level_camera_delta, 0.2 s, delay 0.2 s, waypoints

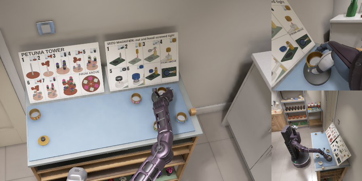R 217 1478 1059, -32 68 66, 90 0 44, 56, tips 13 6 105, 20 74 105, 6 75 105, -9 35 47, -18 35 43. Base. Camera 1551, 4 81 58, 100 -5 0

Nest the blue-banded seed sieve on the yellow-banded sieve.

R516477471500499500524t499485499i500513499m500513500r500499505l500499505 B500500500
